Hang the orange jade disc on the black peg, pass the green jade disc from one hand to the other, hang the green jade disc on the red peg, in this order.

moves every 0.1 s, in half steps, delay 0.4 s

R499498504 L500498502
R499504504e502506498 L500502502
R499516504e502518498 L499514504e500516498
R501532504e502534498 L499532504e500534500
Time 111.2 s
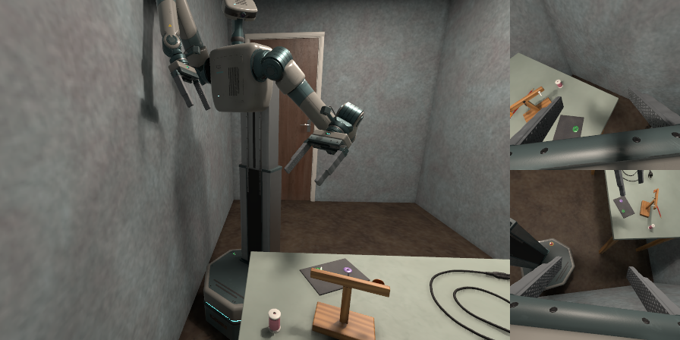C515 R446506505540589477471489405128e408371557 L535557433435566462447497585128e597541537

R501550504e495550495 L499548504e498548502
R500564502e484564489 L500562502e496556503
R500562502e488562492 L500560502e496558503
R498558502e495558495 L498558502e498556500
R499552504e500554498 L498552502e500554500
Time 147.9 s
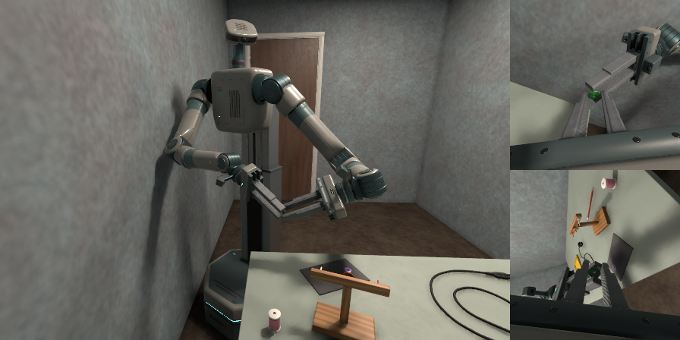C515 R520583423564544438489586550024e416553525 L520585426410540515491449585024e593563500

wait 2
L498496502
R498498502500502500500 L500496502
R494498501 L502498502
R487500498498506502500 L512500498498496498500
R478500494499508506500 L522502488495492497500
R469504488498514509500 L535506471493482493500
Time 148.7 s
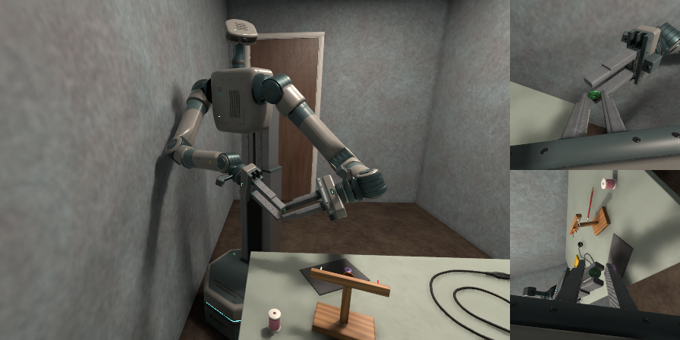C515 R520583423564545438489586550039e415553525 L520585426410540515491449585024e593563501

R458506482498518511500e500500500 L546510453488474490500
R451508477498522511500 L555514437485466487500
R448508473496522513500e499496496 L559516428483460485500
R453508476496520511500e501494496 L563518423482458483500
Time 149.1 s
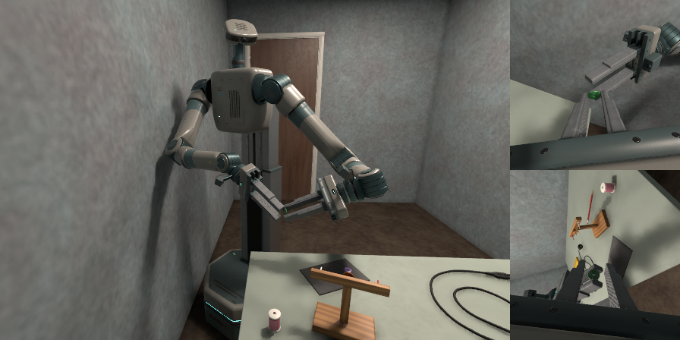C515 R518583422562545436489586550039e416554526 L522585425410541513489449586024e594563501

R464504480498516509500e500488492 L564516421481456483500
R475502488499510506500e502490491 L566516420481456483500
Re503494493 L569516422481456483500
L569516422482456483500
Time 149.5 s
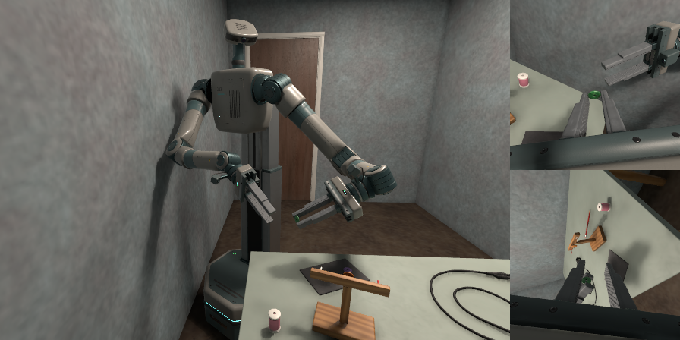C515 R511585418552548429489586550039e415555527 L530587415412547494471457586024e596562504

L570514421482456483500e484518511
L570514421481454483500
L570514421481454483500
L571514423481456483500
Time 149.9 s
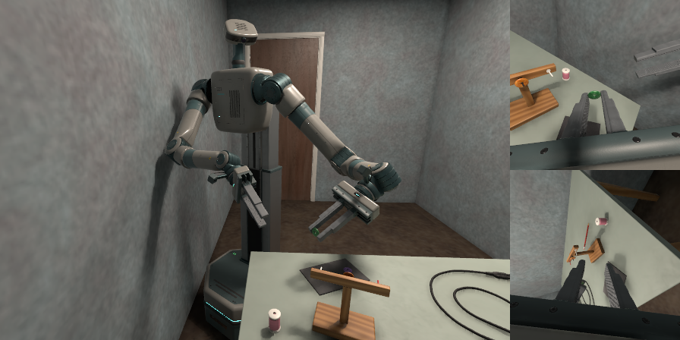C515 R506586415545549425489586550039e415554526 L541591401421553468447470579024e596563508

L571512425481456483500
L565512426483458485500
L556508428485462487500
L539506436488470490500e462520471
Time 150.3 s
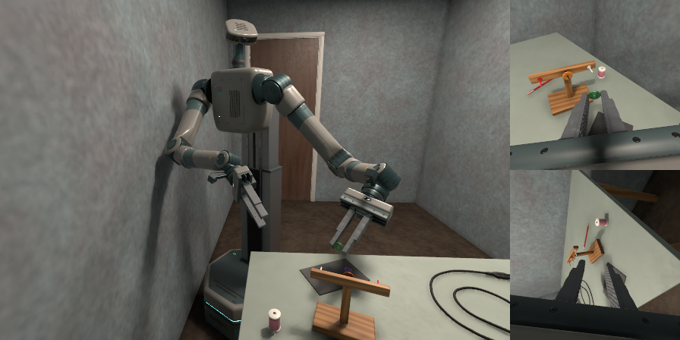C515 R506586415544550425489586550039e415554526 L553594388438555444426483565024e593566510

L520502443491480494500e465516464
L504502455495488495500
L496500468
L494496481
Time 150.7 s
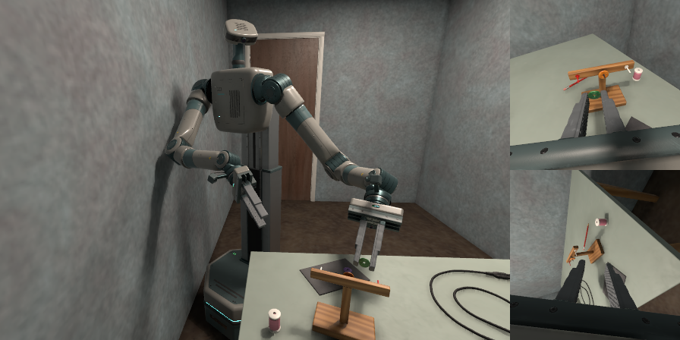C515 R506586415544550425489586550039e415554526 L564596375458553427412496547024e589569509

hold
hold
hold
L498498500
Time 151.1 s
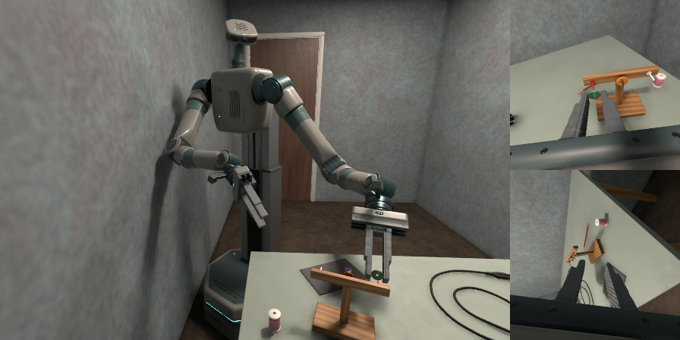C515 R506586415544550425489586550039e415554526 L566597366466552421408500539024e584571504

L496500499
L495500495
L495498493
L494498489
L493496485
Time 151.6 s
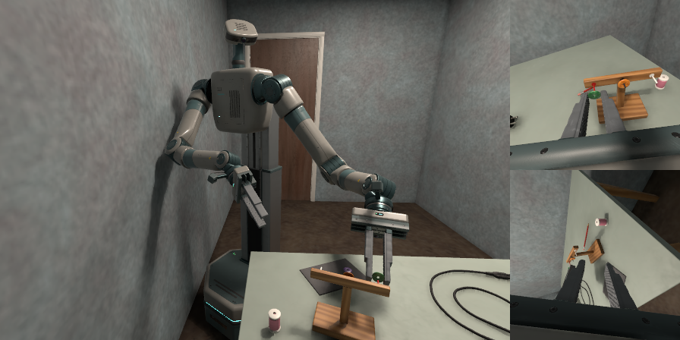C515 R506586415544550425489586550039e415554526 L566597365467552421408501539024e584571503

L493496485
L493496487
hold
hold
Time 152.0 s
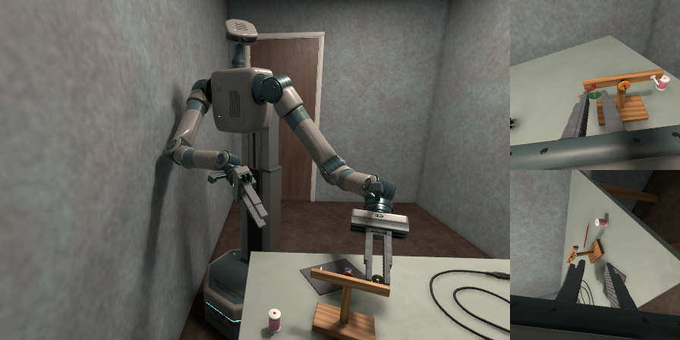C515 R506586415544550425489586550039e415554526 L565598363467552421408501539024e583571501

hold
hold
L498496502500500500515
hold
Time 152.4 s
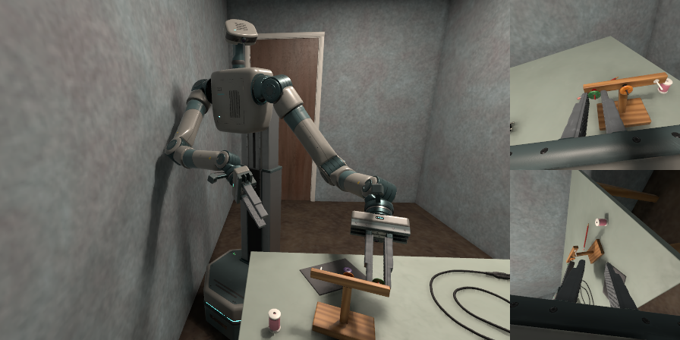C515 R506586415544550425489586550039e415554526 L564598360467552421408501539024e582571499

hold
hold
L502496508
L505496513
L508498523
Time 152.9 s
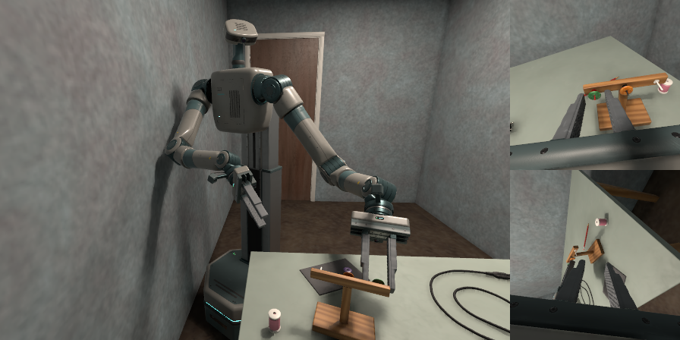C515 R506586415544550425489586550039e415554526 L564598360467552421408501539039e582571498

L513496536
L520492549
L524484561
L525474568
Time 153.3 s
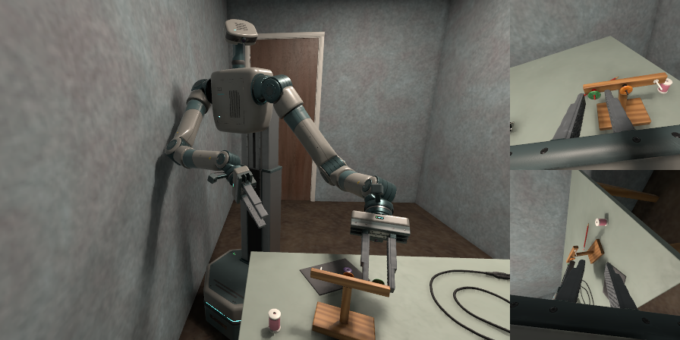C515 R506586415544550425489586550039e415554526 L564597361467552421408501539039e582571499

L528464574e524498563
L528460570e523496557
L521466557
L513478538
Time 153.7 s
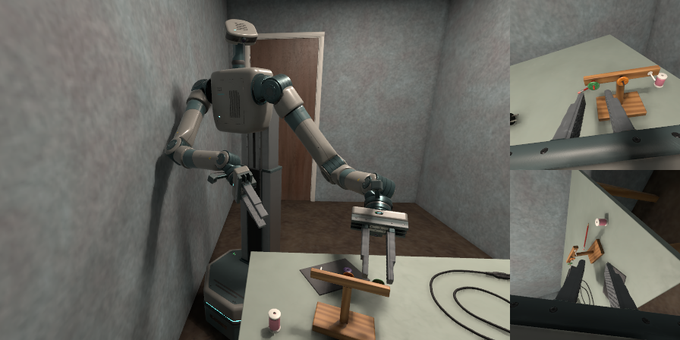C515 R506586415544550425489586550039e415554526 L567597368467552421408501539039e585571506

hold
L502494508
hold
hold
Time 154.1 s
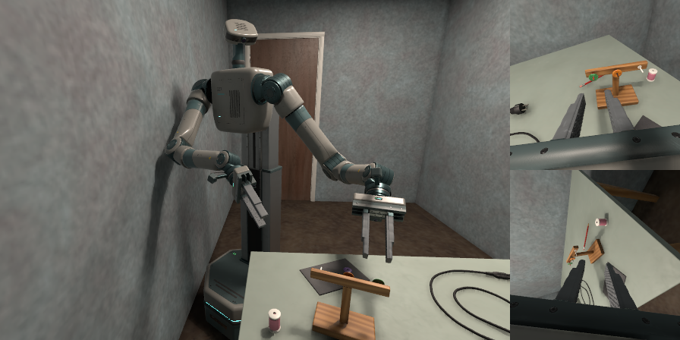C515 R506586415544550425489586550039e415554526 L572591379467552421408501539039e589571516

hold
hold
hold
hold
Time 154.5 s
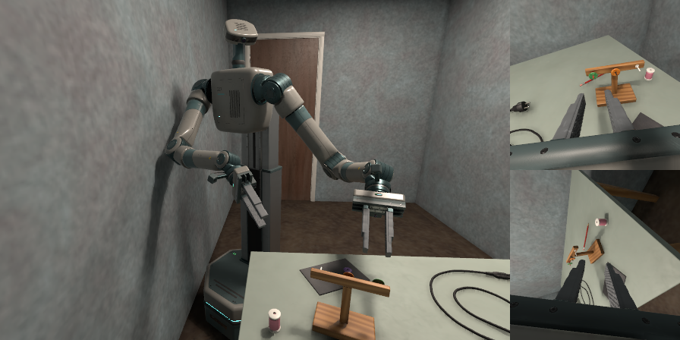C515 R506586415544550425489586550039e415554526 L573590381467552421408501539039e590571518

L500496502
hold
hold
hold
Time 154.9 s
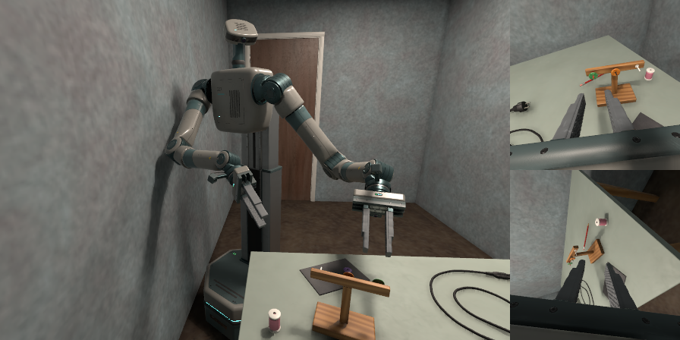C515 R506586415544550425489586550039e415554526 L573590381467552421408501539039e590571518

hold
hold
hold
hold
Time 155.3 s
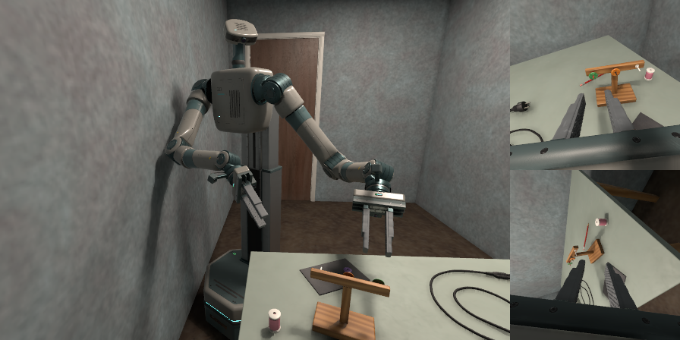C515 R506586415544550425489586550039e415554526 L573590381467552421408501539039e590571518

done
